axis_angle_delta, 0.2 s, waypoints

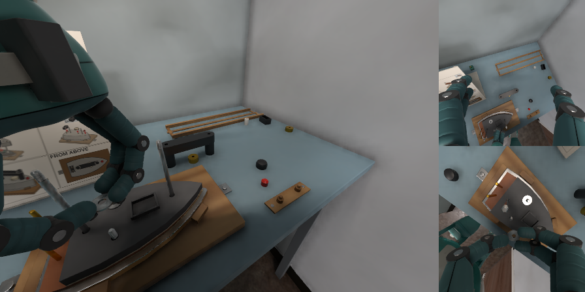R 299 85 103, -1 -3 -100, 92 -39 0, 9, tips 0 -13 130, 12 16 131, -12 11 131. L 536 63 403, 48 -16 -86, -4 -99 16, 126, tips 0 75 145, 12 -74 147, -12 -74 147. Base. Head -8 32. Camera 197 -12 225, 84 -12 -53, -14 -99 0

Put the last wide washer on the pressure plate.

right position: 0.0 0.0 -2.7; rotation: 0.91 -0.31 0.27 0.6; gripper: 0.6; thumb: 0.0 0.1 -0.1; index: 0.0 -0.2 -0.1; middle: 0.0 -0.2 -0.2
left position: 0.0 0.0 0.0
base: 0.0 0.0 0.0
head: -0.1 -0.1
